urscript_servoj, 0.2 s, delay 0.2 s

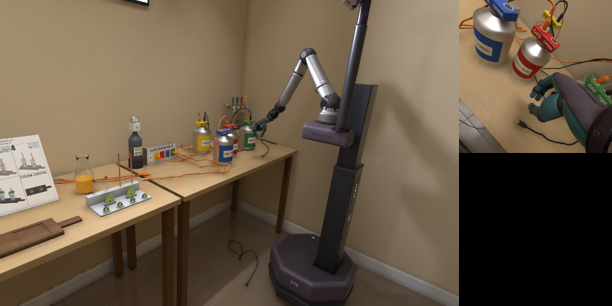R joints 25 44 14 116 -59 -15 27, 512 -13 949, -3 7 -100, 95 32 -1, 11, tips 16 36 122, 23 62 125, 6 63 124, -10 40 65, -21 39 59. Torso joints 813. Base. Camera -448 1542 1390, 58 -75 -30, -77 -63 7
servoj([0.4315, 0.7725, 0.2522, 2.0270, -1.0279, -0.2681, 0.4764])
rq_move(225)
set_thumb([0.016, 0.036, 0.122])
set_index([0.023, 0.062, 0.125])
set_middle([0.006, 0.063, 0.124])
set_ring([-0.010, 0.040, 0.065])
set_little([-0.021, 0.039, 0.059])
set_torso([0.813])
set_base([0.000, 0.000, 0.0000])

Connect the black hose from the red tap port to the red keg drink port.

servoj([0.6081, 1.0520, 0.2016, 1.8450, -1.1861, -0.3671, 0.4548])
rq_move(199)
set_thumb([0.015, 0.029, 0.125])
set_index([0.023, 0.065, 0.125])
set_middle([0.006, 0.065, 0.125])
set_ring([-0.010, 0.040, 0.066])
